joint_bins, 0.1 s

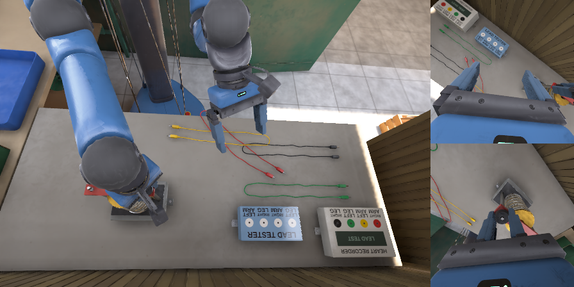R joints -11 60 40 0 -100 157, 719 -96 264, 0 0 -100, 56 -83 0, 29. L joints -12 35 101 -13 -102 -164, 685 140 369, 58 10 -81, 18 -98 1, 94. Torso joints 777. Camera 835 -9 780, -33 20 -92, 29 95 10

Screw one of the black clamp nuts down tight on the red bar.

128 129 126 128 129 133 111 128 128 128 128 128 128 254 128
